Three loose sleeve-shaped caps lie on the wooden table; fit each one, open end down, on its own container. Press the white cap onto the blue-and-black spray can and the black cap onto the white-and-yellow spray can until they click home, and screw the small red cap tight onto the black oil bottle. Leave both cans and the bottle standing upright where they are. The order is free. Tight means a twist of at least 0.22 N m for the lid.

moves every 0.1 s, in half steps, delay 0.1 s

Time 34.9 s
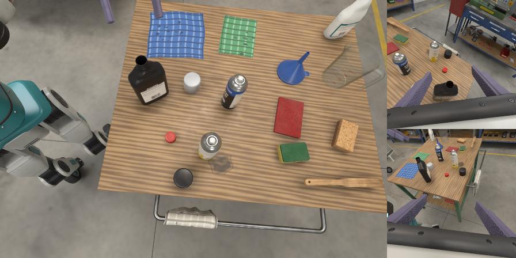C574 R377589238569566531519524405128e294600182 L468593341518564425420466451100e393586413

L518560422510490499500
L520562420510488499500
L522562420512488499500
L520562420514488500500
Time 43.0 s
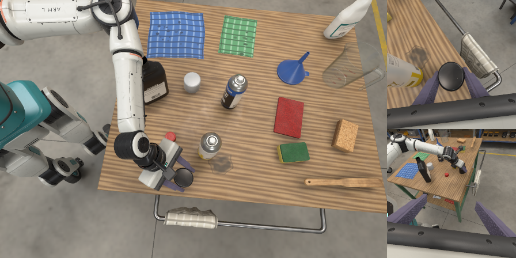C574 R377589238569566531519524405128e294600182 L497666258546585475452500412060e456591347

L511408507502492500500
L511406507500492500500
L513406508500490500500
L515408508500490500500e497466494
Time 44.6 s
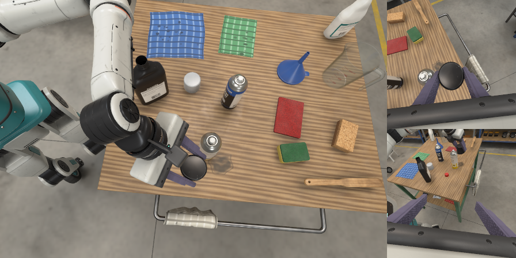C574 R377589238569566531519524405128e294600182 L504625263548586481462500407059e455578347

L546500564
L550504571
L544512566502498500500
L534520549
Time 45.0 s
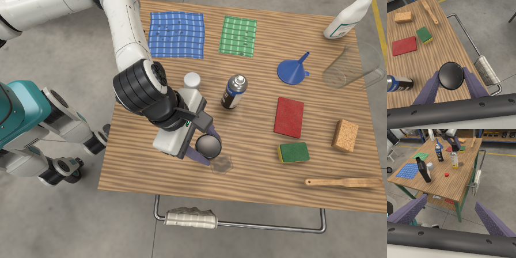C574 R377589238569566531519524405128e294600182 L513625276548586481462500407059e453581356

L519528529
L508534513500500498500
L503536504
L500534500
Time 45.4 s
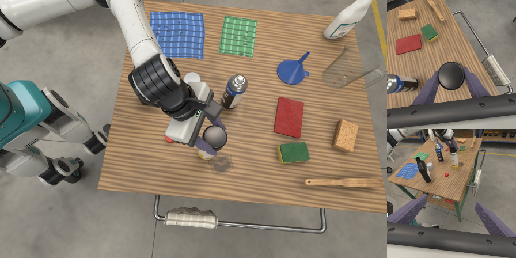C574 R377589238569566531519524405128e294600182 L517632282548586481463501407061e452584361

L498532500
L500526500
L500524502
L501532504
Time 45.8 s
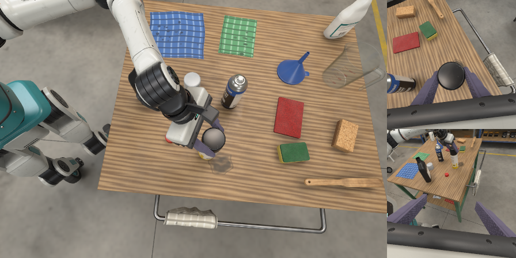C574 R376589238569566531519524405128e294600182 L517636282549585481463500407063e452586362

L501538504
L501542506
hold
hold
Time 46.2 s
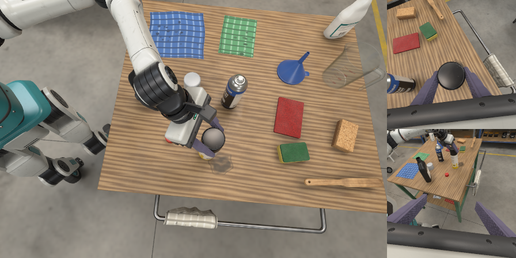C574 R376589238569566531519524405128e294600182 L517637282550584480463500407064e452586363

L500524504503500506536e500494496
L500508502
L498504502
L498504502
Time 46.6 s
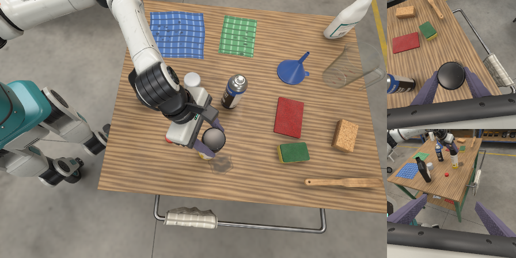C574 R377590238569566531519524405128e294600182 L517637282549585481463500407072e452585363

hold
hold
hold
hold
hold
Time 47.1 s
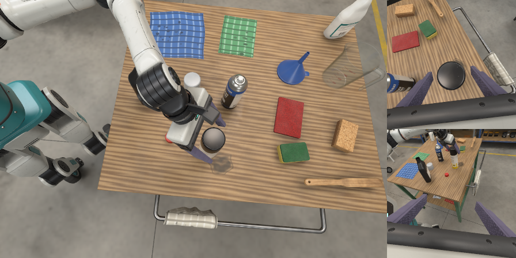C574 R377589238569566531519524405128e294600182 L517637282548586481463500407100e452585362

hold
L479502509
L455506523500502500500
L440512547500510502500
L439518567501518504500
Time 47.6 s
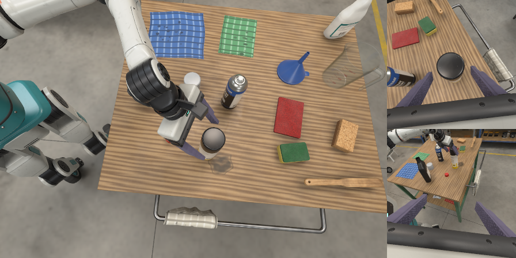C574 R377589238568566531519524405128e294600182 L510638285548586481461501408100e451586366

L457520585501524506500
L482520598501530506500
L503518603501534506500
L515516603501536506500
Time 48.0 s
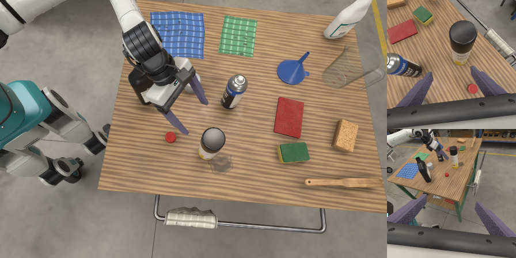C574 R377589238569566531519524405128e294600182 L503642305540587472444500417100e440593385

L522518599500536504500
L522520599498536500500e459522535
L514526600498536498500e460524531
L502532597499534496500e458526529
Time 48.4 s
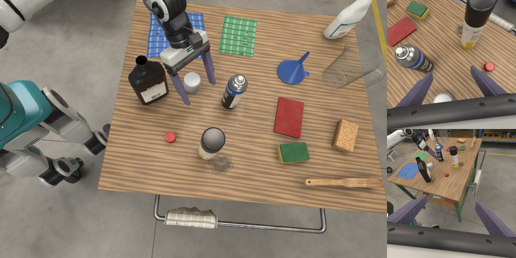C574 R377589238569566531519524405128e294600182 L507646327530588462424498436100e429598396

L483540591499530494500
L468546581499526494500
L464540560499520496500
L469528538500514498500
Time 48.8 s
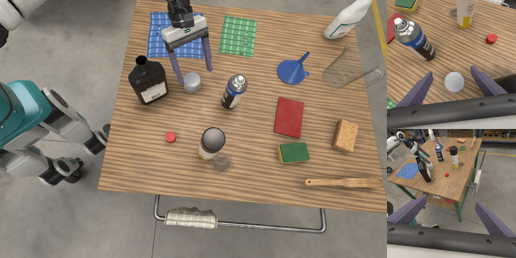C574 R377589238569566531519524405128e294600182 L503655346524586454412500453100e418603403

L482514518
L493506505
hold
hold
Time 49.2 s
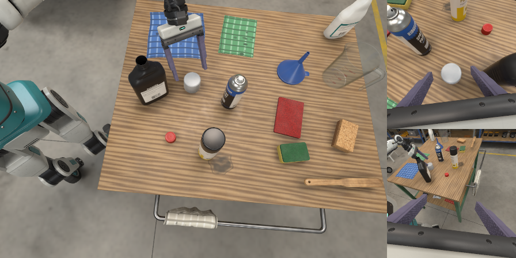C574 R377589238569566531519524405128e294600182 L500658349523586453410501457100e414604405

L504520497e504506497
L509542493e511508493
L509558489e511506493
L510564485500500500478e513504492
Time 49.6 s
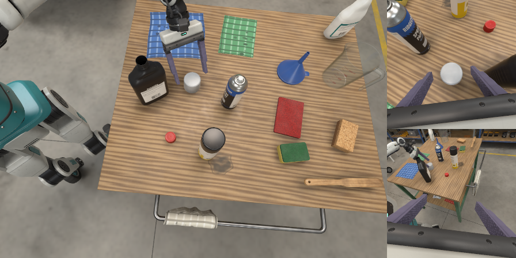C574 R377589238569566531519524405128e294600182 L501664348522586454410500457100e415605405

L506554487e513506492
L505538491
L502520496
hold
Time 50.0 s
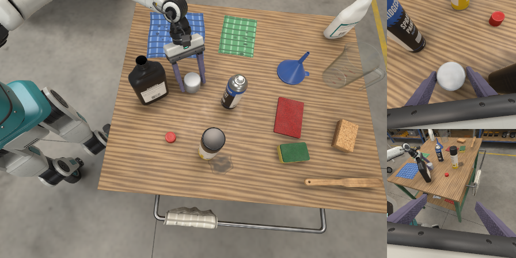C574 R377589238569566531519524405128e294600182 L502674346522586454409500458078e417606403

hold
L500500500500500500475
hold
hold
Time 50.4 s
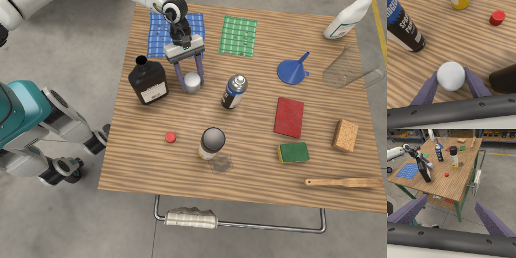C574 R377589238569566531519524405128e294600182 L502674346522586454409500458063e417606403

hold
hold
hold
L504480499500498500500
L510456497502494500500
